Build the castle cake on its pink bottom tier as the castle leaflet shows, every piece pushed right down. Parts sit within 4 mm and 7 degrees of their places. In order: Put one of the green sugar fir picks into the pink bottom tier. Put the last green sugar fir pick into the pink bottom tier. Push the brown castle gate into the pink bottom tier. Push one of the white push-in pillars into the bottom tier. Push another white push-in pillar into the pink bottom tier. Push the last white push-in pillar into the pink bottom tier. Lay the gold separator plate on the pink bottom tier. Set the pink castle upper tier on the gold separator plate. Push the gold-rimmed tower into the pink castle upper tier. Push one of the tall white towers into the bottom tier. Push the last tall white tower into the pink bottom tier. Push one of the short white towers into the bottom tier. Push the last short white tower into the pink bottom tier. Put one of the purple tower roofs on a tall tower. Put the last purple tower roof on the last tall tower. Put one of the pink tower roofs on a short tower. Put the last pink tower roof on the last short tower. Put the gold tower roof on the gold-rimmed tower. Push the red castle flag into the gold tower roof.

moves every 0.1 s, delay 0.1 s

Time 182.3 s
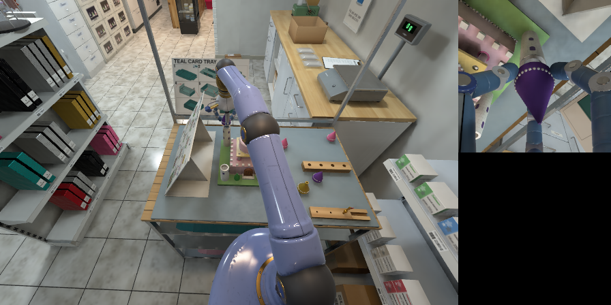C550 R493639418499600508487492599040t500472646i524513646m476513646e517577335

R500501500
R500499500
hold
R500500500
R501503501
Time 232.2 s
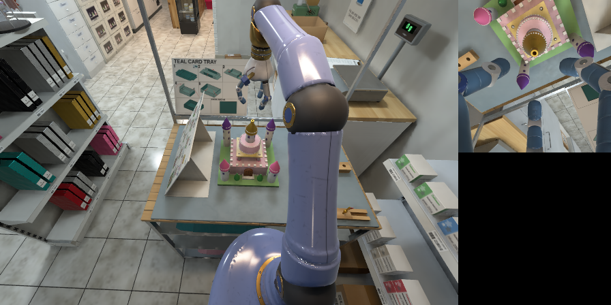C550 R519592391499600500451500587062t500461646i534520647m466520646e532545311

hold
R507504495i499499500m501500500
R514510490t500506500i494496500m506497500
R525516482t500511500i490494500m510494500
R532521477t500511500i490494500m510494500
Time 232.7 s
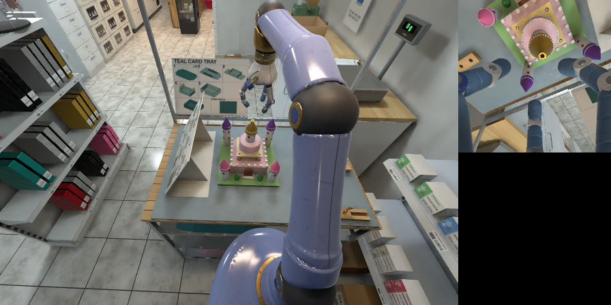C550 R523595388499600500451500587056t500464646i531518647m469518646e534543308

R537524474t500511500i489494500m510494500
R540526472t500501499i498499499m502499499
R540526471t500505499i493496498m507496498
R539526472t500503500i497498500m503498500
R540527471t500503501
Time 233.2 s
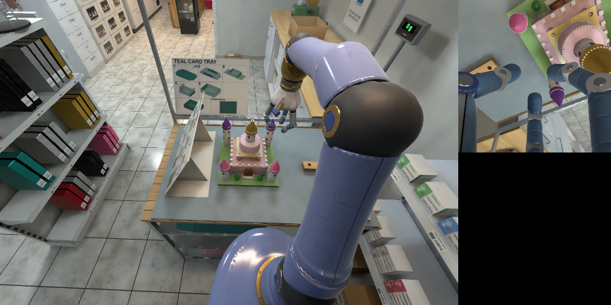C550 R543608374499600501451499587032t500475646i520512646m480512645e540534294

R539526472t500503501m502499501
R539527472t500502500i497498499m503498499
R539527472t500507497i491495496m509495496
R540527472t500502499i498499499m502499499
R539526472t500499501i502501501m498501501
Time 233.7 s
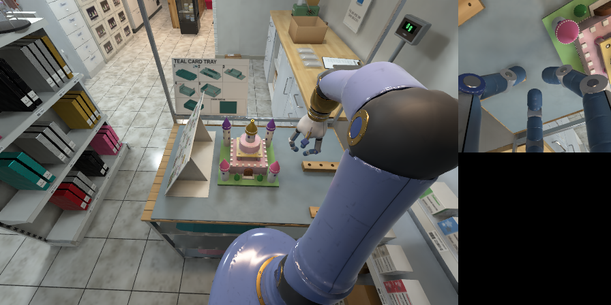C550 R565623359499600501451499587018t500482645i514508645m486508644e544532286

R539526472t500497502
R540527472
R540527471
R539527471
R539527472
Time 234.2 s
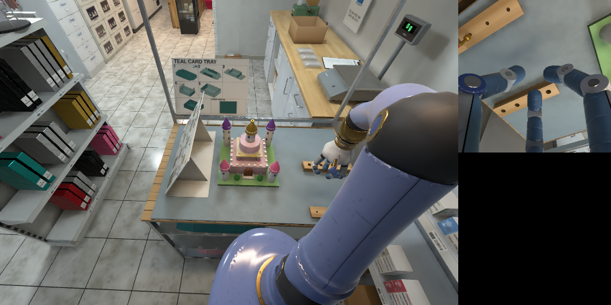C550 R586638344499600500451499587025t500479647i517510646m483510646e549532284

R539527472
R540527472
R538526472
R534528475
R530530479
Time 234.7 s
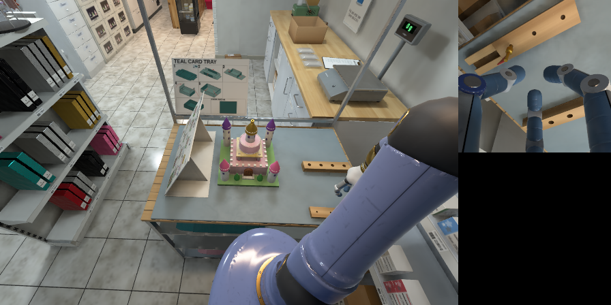C550 R608654328499600500451499587025t500479647i517510646m482510646e562537289

R518526488
R508520494
R501511498
hold
hold
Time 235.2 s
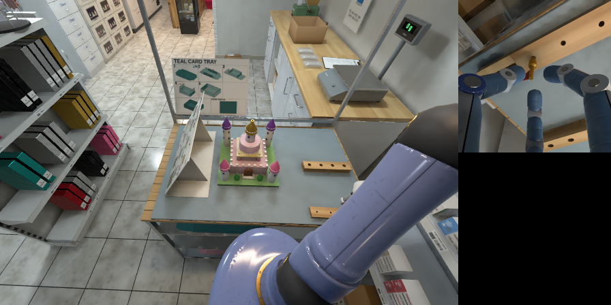C550 R613663325499600500451499587025t500479647i517510646m482510646e568540292

hold
R500504500500494499500
R500509500500488500500
R500516499500487500500
R500520499500488500500
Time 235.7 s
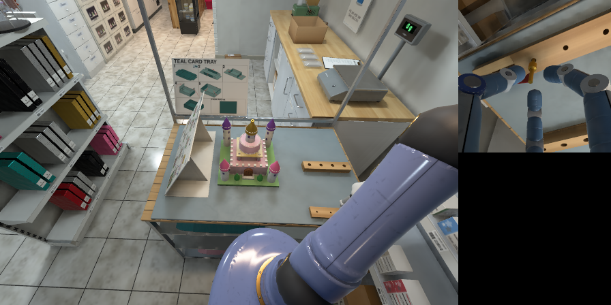C550 R613666325500600500442500582025t500479647i517510646m482510646e570541292

R499522499500493500500
R500520500
R500512500
hold
hold
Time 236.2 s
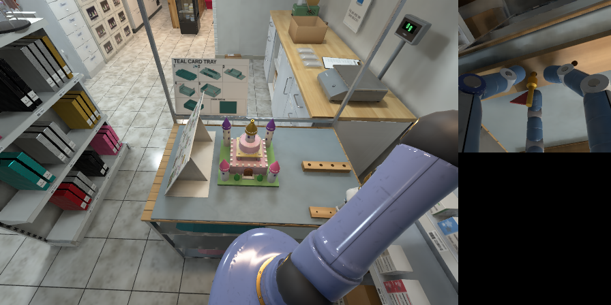C550 R613675324500600500436500577025t500479647i517510646m482510646e575546295

Rt500503500i498499500m501499500
Rt500505500i496498500m503498500
Rt500505500
Rt500505500i496498500m503498500
Rt500505500i496498500m503498500
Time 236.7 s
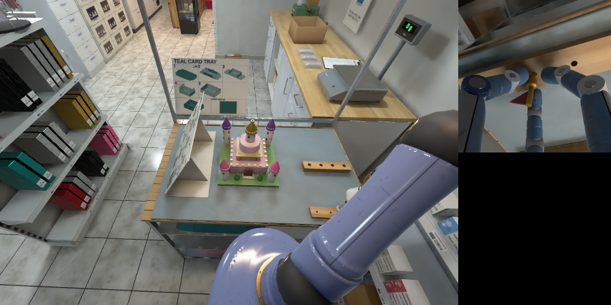C550 R613674324500600500436500577016t500485647i514508646m485509646e575545295

Rt500505500i496498500m503498500
Rt500505500i496498500m504498500
Rt500500499i496497500m499500500
Rt500499499i496497500
Ri496497500
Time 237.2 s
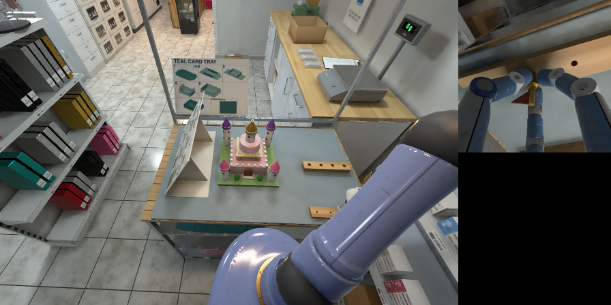C550 R613674324500600500436500577010t500488647i509505647m486509647e575545295

Ri495497500
Rt500503499i497498498m504498498
Rt500506497i493497495m509495496
Rt500508497i493496494m510494495
Ri492496495
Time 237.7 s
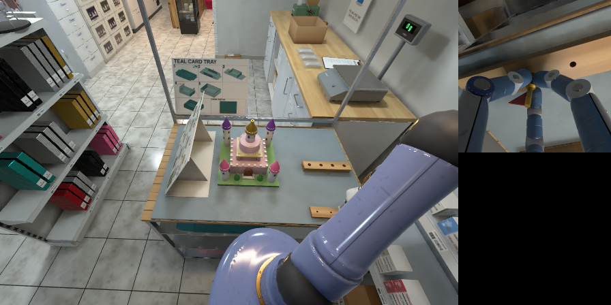C550 R613674324500600500436500577006t500488646i505503646m487508646e575545295

Rt500507497i493496496
Rm509494496
hold
Ri493497496
Rt500505498i495497497m507496497
Rt500502499i498499499m502498499
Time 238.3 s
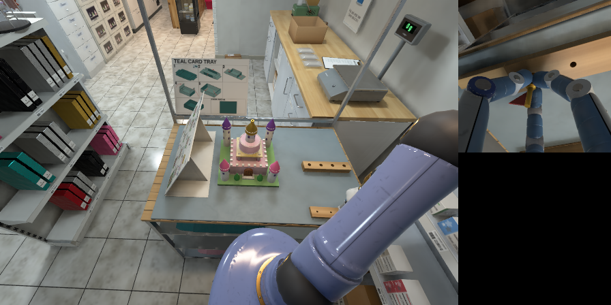C550 R613674324500600500436500577006t500489646i505503646m487508646e575545295

Rt500499500i501500500m499500500
Rt500499500i501501500m499501500
Rt500498500i502501500m498501500
Rt500498500i502501500
Rt500494500i506504500m495502500
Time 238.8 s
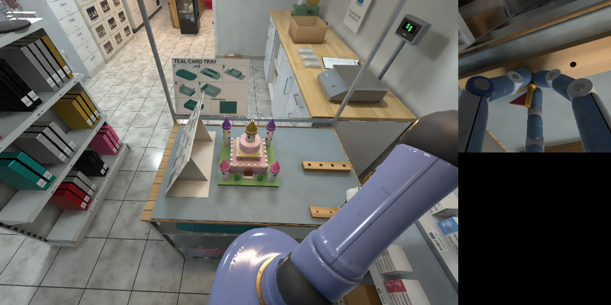C550 R613674324500600500436500577010t500487646i507503646m485509647e575545295

Ri509506501
Rm497501500
Rt500498500i506504501m501500500
Rm502499500
hold
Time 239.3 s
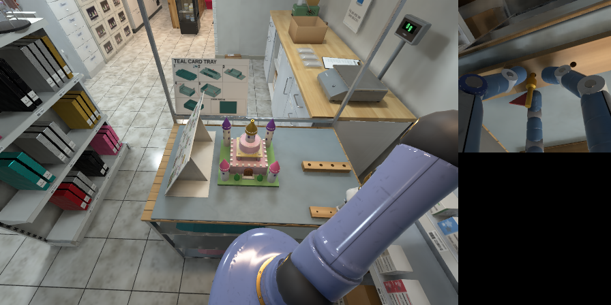C550 R613674324500600500436500577023t500481646i516509647m481511647e575545295

hold
R501500501498499502500
R502500502496499504500
R503500503494500506500
R503500503493500508500
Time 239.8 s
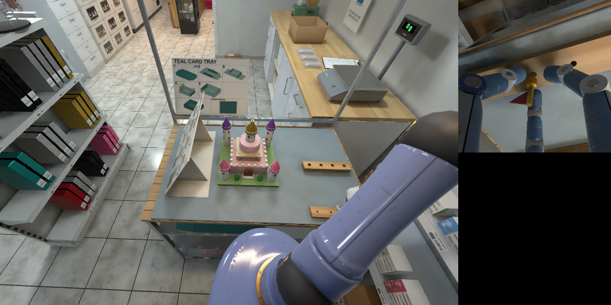C550 R613674325495600495435500576024t500480646i517510647m483510647e577548297

R503500503494500507500
R503500502496500505500
R501500501498500503500
hold
hold
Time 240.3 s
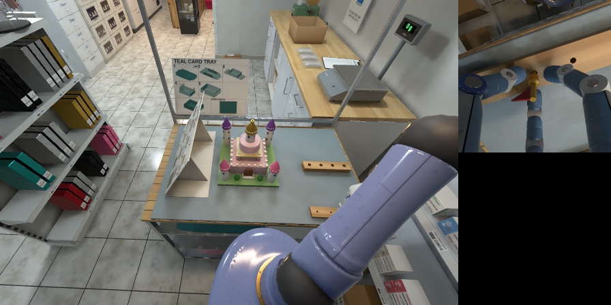C550 R614675325487598488435500576024t500480646i517510647m483510647e580551300

Rt500503500i497498500m503498500
Rt500505500i495497500m505497500
hold
Rt500505500i495497500m505497500
Rt500505500i495497500m505497500
Rt500505500i495497500m505497500
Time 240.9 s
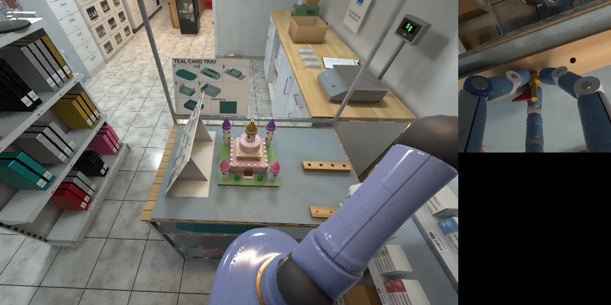C550 R614674325487598489435500576012t500486647i512507647m488507647e580551300

Rt500499500i499499500m505497500
Rt500503498i495497497m505497497
Rt500508496i489494493m509495494
Rt500511495i486493492m512494492
Rt500509496i489494494m509495494
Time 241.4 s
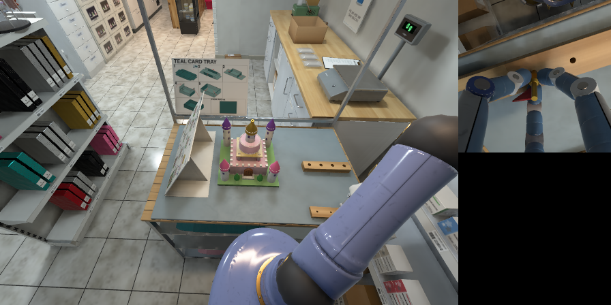C550 R614674325487598489435500576007t500488647i510506647m491505647e580551300

hold
Rm509494494
Ri489493493
Rm510494494
R500498500t500509496
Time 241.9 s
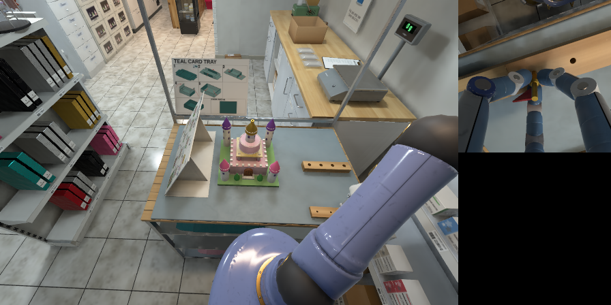C550 R614674325487598489435500576007t500488647i510506647m491505646e580551300

R500492500
R500483500t500509495i488492493m511494493
R497474503
R491469506500501499500t500510495m511493493
R479468514500502499500i487492492m512493493
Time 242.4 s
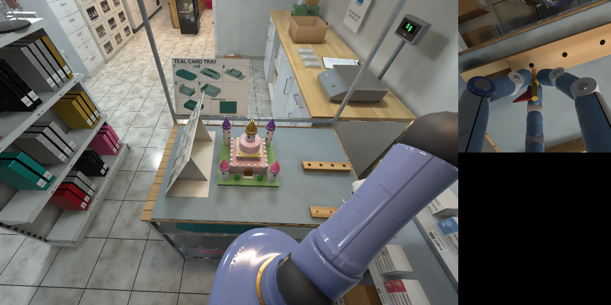C550 R613666326487599489435500576007t500488646i510506647m491505646e577548298

R469469521500502499500t500511494i486491491m512492492
R463471526500502499500
R462473527501502499500
R461473527501502499500
R461473526501502500500
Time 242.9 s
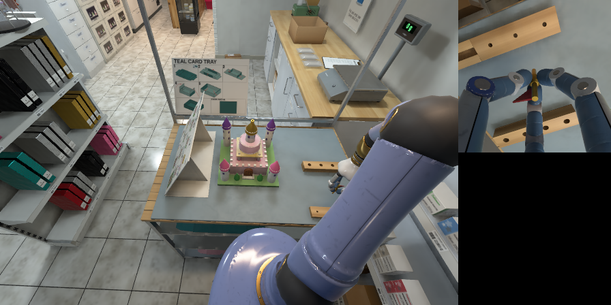C550 R596650338490599490438501579006t500488646i510506647m491505646e563539294

R461473527501503499500
R461473527501503499500
R462473527501503499500
R462473527502503499500
R462473527502503499500
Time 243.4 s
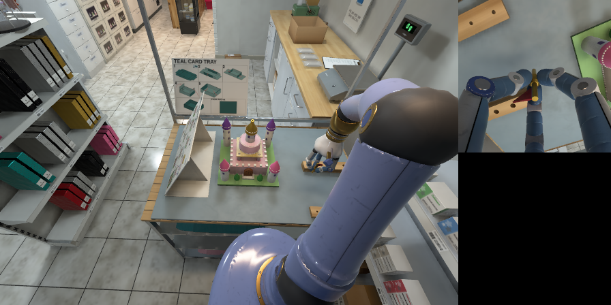C550 R575636352492599493442502582006t500488646i510506647m491505646e551535292

R462473526501502499500
R462474527501502499500
R462474527501503499500
R461473527502503499500
R461473527502503499500
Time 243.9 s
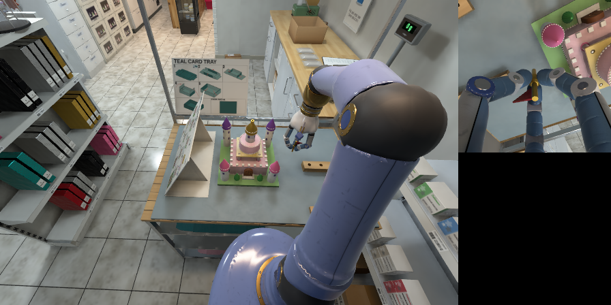C550 R555622366495600495447501585006t500488646i510506647m491505646e545534293

R461473526501503499500
R461473527501502499500
R461474527502502499500
R462474527502502499500
R464475526501502499500
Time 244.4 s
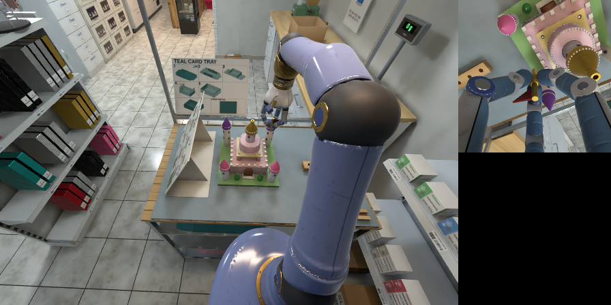C550 R534607380497600498451500587006t500488646i510506647m491505646e539537299

R467478524501502500500
R473490519501501500500
R480501514501501500500
R490508508
R497509503
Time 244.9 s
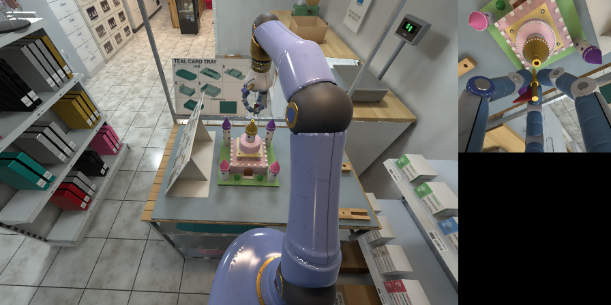C550 R520601391498600499453500588006t500488646i510506647m491505646e533544310

R501505500
hold
hold
hold
R501504499501501501500
R501508499501501502500
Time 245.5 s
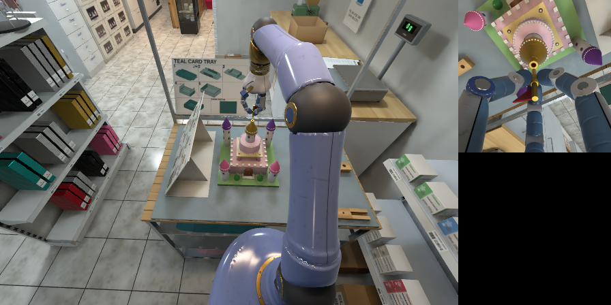C550 R519603391498600500453499588006t500488646i510506647m491505646e533544310

R501507499501501502500i487490491m511492493
R501506500
R500505500
R500506500
R500507500
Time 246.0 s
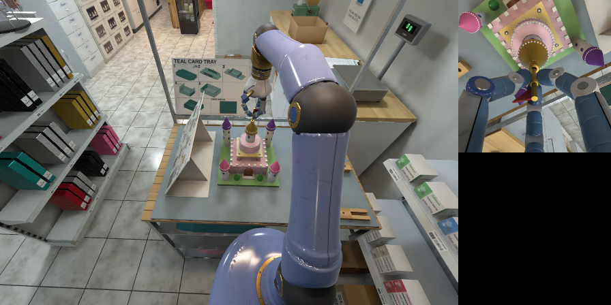C550 R520607391496600501454497589006t500488646i510505647m491505646e534543310

R500507500
R500508500
R500507500
R500504500
R500502500
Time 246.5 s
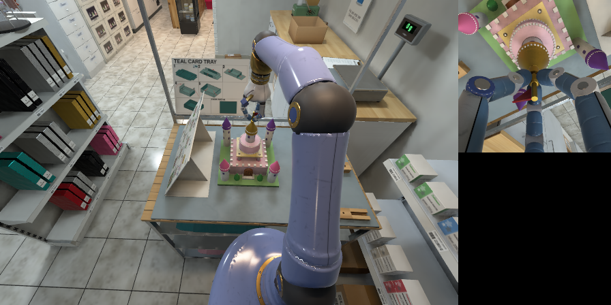C550 R520611391496600501454497589006t500488646i510505646m491505646e534543310

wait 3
Rt500508496i490493494m508494495
Rt500503499i496497498m503498499
Rt500499500i501500500m499500500
Rt500499500i501501500m499501500
Rt500498500i501501500m498501500
R500500500t500498500i502501500m498501500
Rt500495500i505503500m495503500
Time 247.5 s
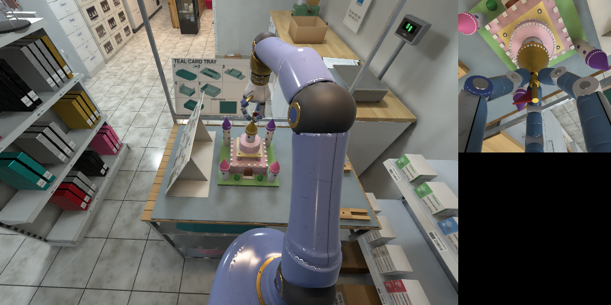C550 R520611391496600501454498589011t500486646i512507647m489506646e534543310

Rm495503500
hold
hold
Rm499501500
hold
hold
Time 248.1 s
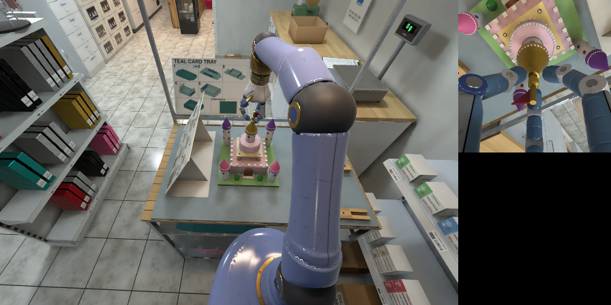C550 R520611391496600501454497589022t500481646i517509647m484509646e534543310

R500491500
R500481499t500497500i502502500m497502500
R501470493t500491500i507504500m492505500
R502464485t500486500i512507500m488507500
R504468470t500484500i514508500m486508500
